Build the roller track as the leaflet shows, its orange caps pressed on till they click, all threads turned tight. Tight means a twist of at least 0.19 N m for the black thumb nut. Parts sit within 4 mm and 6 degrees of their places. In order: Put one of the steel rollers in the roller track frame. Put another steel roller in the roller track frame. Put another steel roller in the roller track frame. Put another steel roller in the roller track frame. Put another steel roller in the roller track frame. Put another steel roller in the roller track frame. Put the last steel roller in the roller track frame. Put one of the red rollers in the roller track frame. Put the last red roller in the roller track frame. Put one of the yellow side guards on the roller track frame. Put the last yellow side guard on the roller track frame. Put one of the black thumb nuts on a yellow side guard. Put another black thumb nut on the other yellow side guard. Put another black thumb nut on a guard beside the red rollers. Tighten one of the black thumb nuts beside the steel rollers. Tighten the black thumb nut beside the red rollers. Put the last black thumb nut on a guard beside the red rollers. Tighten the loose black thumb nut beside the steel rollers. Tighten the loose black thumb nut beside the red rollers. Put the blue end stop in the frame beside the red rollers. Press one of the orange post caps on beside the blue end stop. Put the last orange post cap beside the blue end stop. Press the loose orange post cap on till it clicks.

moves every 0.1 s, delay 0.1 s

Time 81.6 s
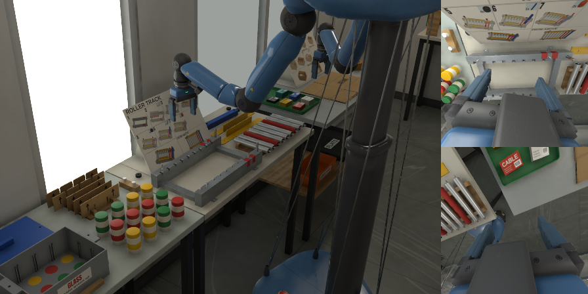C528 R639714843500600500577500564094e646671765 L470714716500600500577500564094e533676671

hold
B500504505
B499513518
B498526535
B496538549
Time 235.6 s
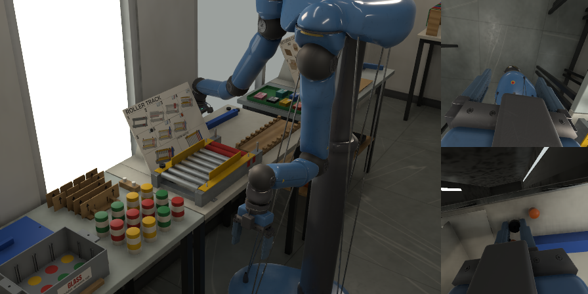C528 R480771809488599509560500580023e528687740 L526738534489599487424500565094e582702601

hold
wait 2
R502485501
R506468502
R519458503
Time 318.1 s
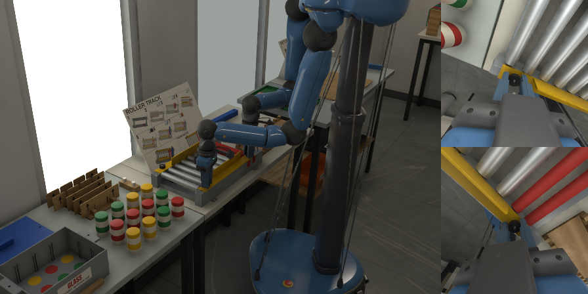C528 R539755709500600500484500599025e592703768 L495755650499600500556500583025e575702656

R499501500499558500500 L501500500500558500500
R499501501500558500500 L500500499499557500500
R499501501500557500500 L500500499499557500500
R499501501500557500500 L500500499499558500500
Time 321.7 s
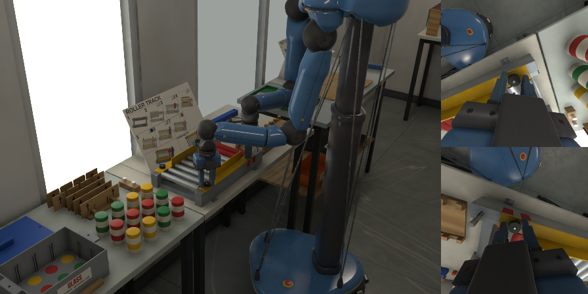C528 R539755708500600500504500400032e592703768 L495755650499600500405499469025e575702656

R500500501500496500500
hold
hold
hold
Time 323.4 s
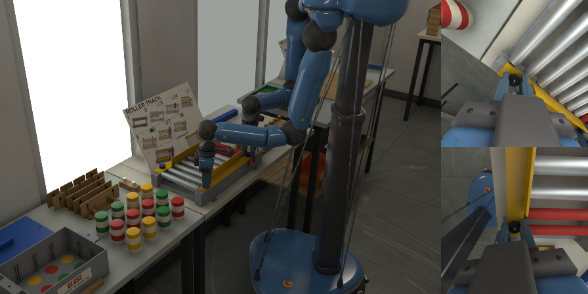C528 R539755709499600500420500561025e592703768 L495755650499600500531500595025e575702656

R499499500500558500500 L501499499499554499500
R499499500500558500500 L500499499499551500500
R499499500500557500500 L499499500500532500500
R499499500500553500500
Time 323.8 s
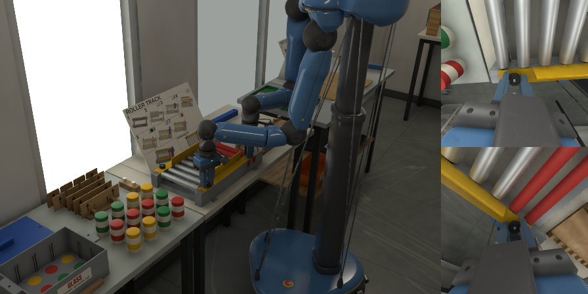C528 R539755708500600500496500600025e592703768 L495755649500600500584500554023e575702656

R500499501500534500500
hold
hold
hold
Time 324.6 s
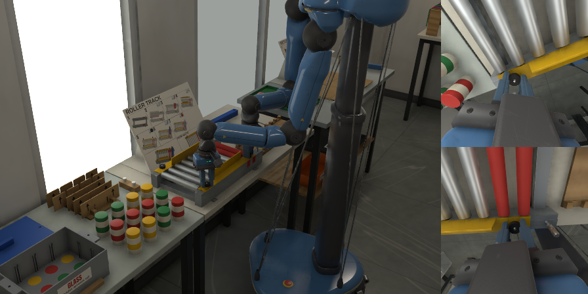C528 R539755709500600500555500584023e592703768 L495755649500600500597500523023e574702656

hold
hold
R500499500500521500500 L500499501500521500500
R500498500500537500500 L500498501500537500500
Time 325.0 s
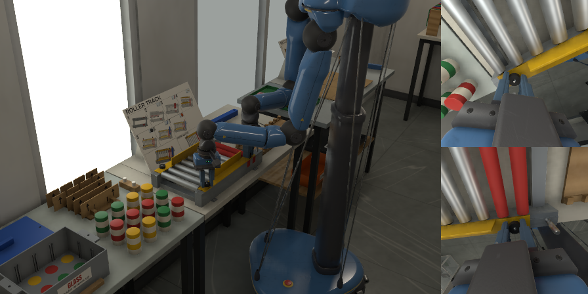C528 R539755709500600500565500576023e592703768 L495755649500600500599500511023e574702656

R500498500500527500500 L500498501500528500500
R500498500499511500500 L500498500500511500490
L500499500500503500490
R500499500500502501500 L500499500500502500490
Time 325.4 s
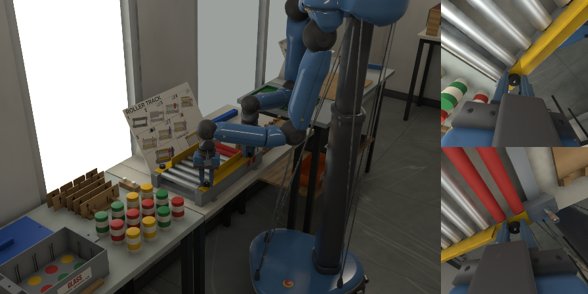C528 R539755709500600500581500559024e592703768 L495755650500600500599500487024e574702656

hold
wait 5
R500499499500501500510 L500499500500501501510
hold
hold
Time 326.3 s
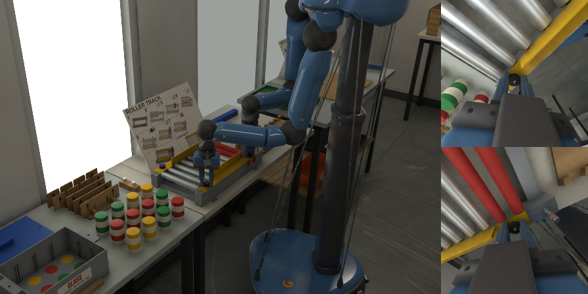C528 R539755709500600500581500558024e592703768 L495755650500600500599500486024e575702656

hold
L501499500500500500500
hold
L500500500
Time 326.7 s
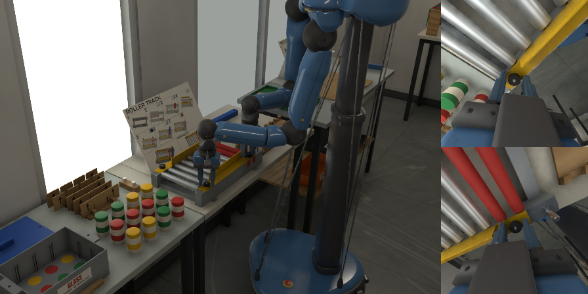C528 R539755709500600500582500557034e592703768 L495755650500600500599500486034e575702656

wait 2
R500485505500498500500 L504486497501494500500
R499472512500495500512 L508474493501487500540
R495471528500488500500 L513474489502479500540
R492477545500482500500 L517480487502473500540
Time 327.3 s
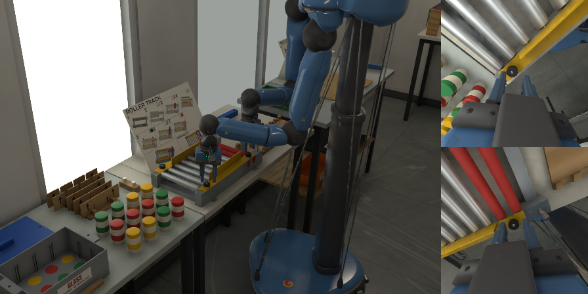C528 R538746715500600500576501565034e594703770 L498746647499600502600501505034e577702656

R490488555500478500500 L518486485502469500540
R489498560501475500500 L518490484502468500540
R488504561501475500500 L518494484502469501540
R488507561501475501500 L518496484502469501530
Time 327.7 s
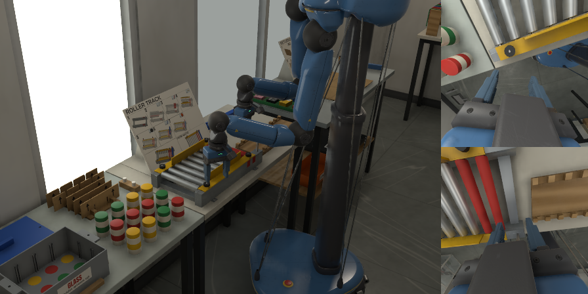C528 R534743740500600499549501587046e605701772 L506742640497600504586501550078e583703656

R489508561501474501500 L517497483502469501500
R488508561501474500500 L517498483502469501500
R488508561501475500500 L518498484501469501500
R488507562501475501500 L517498484500469502500
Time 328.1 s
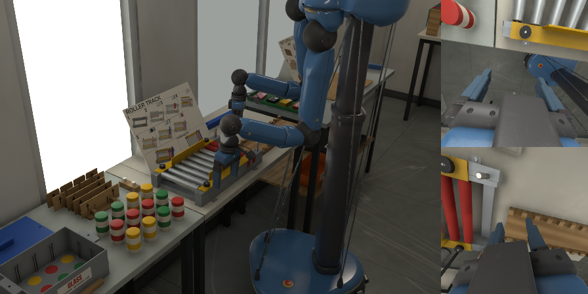C528 R530746767500600498512502599046e608701765 L513740632493600505553500585094e589703658

R488507562502475501500 L517498483500469502500
R488507562502475501500 L518498483501469502500
R488508561501475500500 L518498483501469502500
R488508562501474500500 L518498483500469502500
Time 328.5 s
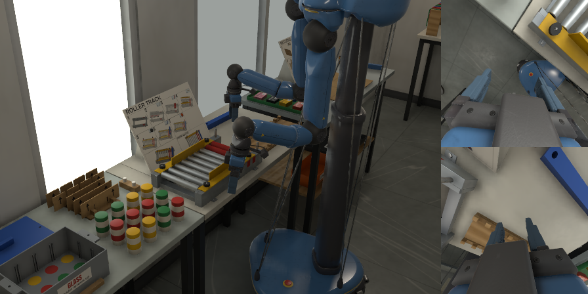C528 R526750794500600499474501597046e598702762 L521740624488599502508499600094e595703661

R488507562502474500500 L517498482499469502500
R488507562502475500500 L518498483499469502500
R489507561501475500500 L518498483499469502500
R489506558501476500500 L518498483499470501500
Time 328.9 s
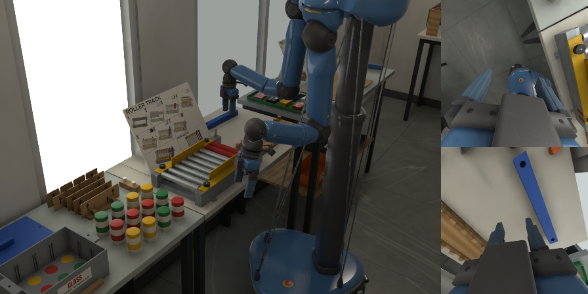C528 R522753820500600499440501580046e583702771 L528739616485599494460500592094e599702665

R491505548501481500500 L514498486499476501500
R494504535501486500500 L509499492499485501500
R497502519501492500500 L504500496
hold
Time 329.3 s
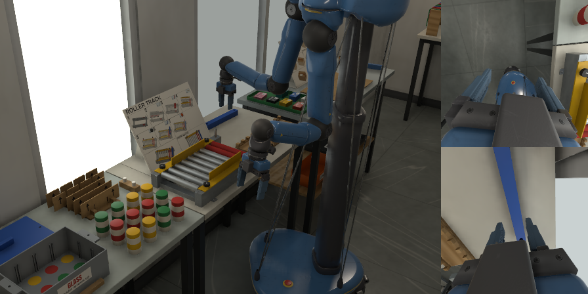C528 R519755836500600499424501564046e576701780 L533738612486598490439500579094e600702667

L500500499500500500500
hold
R500502500
R500511500
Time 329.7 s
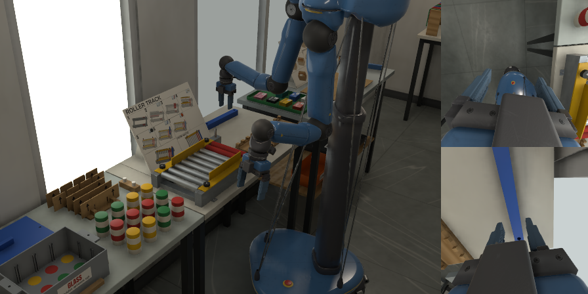C528 R519755836500600500423500564046e576701780 L533738611486598490439500579094e600702667

R500520500
R500526500
R500528500
R500525500
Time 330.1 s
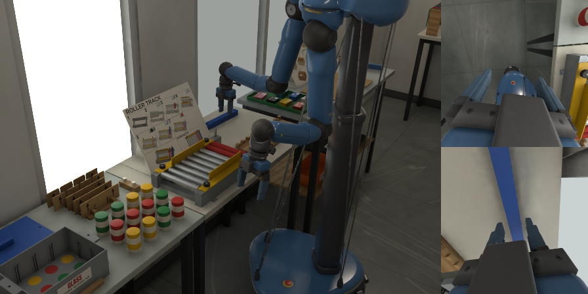C528 R519766836500600500423500564046e575701780 L533738611486598490439500579094e600702667

R500518500
R500509500
hold
R500500500
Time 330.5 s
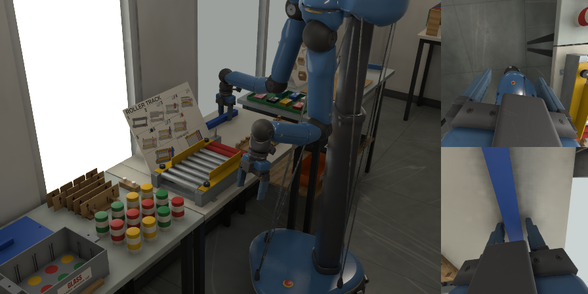C528 R519771836500600500423500564046e575700780 L533738611486598490439500579094e600702667

hold
R500500500500500501460
R500499500500500501460
R500499500500500500460
hold
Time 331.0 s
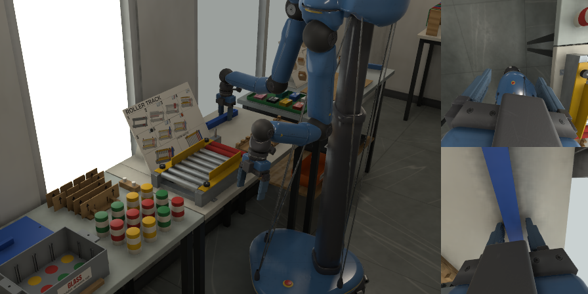C528 R519771836499600500423500564035e575701780 L533738611486598490439500579094e600702667

R500500500500500500465
hold
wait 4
R501487496
R503473489500502500500
